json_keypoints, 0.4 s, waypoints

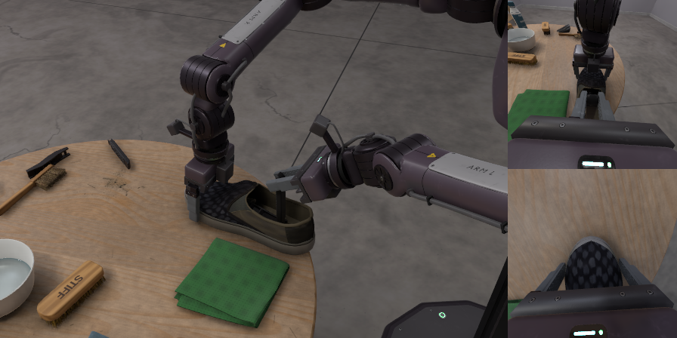R 476 -454 21, 5 -10 -99, -88 -48 0, 99. L 402 -314 132, 39 -76 -53, -89 -46 0, 20. Camera 816 270 721, -42 -67 -62, -84 54 -2
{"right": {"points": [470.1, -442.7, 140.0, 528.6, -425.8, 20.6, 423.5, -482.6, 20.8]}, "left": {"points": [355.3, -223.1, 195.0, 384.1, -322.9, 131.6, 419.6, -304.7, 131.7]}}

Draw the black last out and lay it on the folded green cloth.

{"right": {"points": [469.9, -442.3, 141.6, 526.2, -426.3, 22.4, 426.0, -480.3, 22.2]}, "left": {"points": [355.9, -223.7, 194.1, 377.2, -326.0, 128.9, 426.1, -301.0, 128.7]}}
